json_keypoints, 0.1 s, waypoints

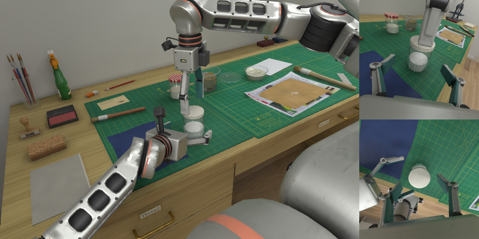R 615 21 140, 0 0 -100, 57 -82 0, 101. L 589 56 61, 55 -76 -34, -81 -58 0, 127. Camera 39 363 509, 75 -38 -54, -49 -87 -6
{"right": {"points": [615.3, 20.9, 259.6, 580.6, 70.7, 139.6, 649.3, -29.1, 139.5]}, "left": {"points": [522.9, 148.0, 102.1, 528.9, 13.5, 61.3, 648.2, 98.9, 61.3]}}

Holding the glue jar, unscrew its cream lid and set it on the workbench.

{"right": {"points": [616.0, 20.0, 235.3, 581.6, 70.4, 115.5, 650.5, -29.3, 115.0]}, "left": {"points": [554.8, 104.5, 82.2, 573.1, -21.5, 41.3, 668.6, 47.3, 41.6]}}
